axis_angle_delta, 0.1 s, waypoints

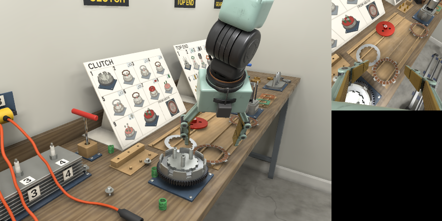R 746 -304 882, 23 -39 -89, -85 -53 1, 135. Camera 481 374 1250, 50 -79 -36, -84 -54 2

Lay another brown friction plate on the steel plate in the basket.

position: 0.0 0.0 -0.4
